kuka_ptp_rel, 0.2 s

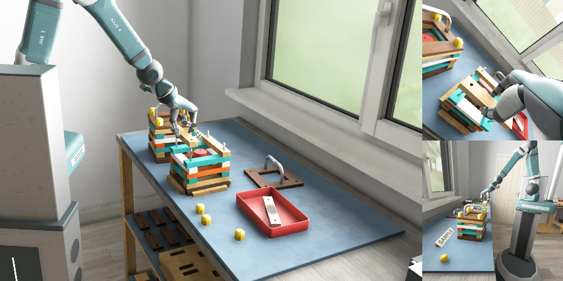R joints 64 8 137 -2 -4, 262 -380 197, -4 -2 -100, 49 -87 -1, 13, tips 15 26 124, 15 64 125, 6 44 63. Torso joints 663. Base. Camera -1036 -507 714, 92 3 -38, 4 -100 3

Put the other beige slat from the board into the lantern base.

PTP_REL {A1 -0.14, A2 0.90, A3 0.67, A4 -2.24, A5 0.04}
GRIP(0.0)
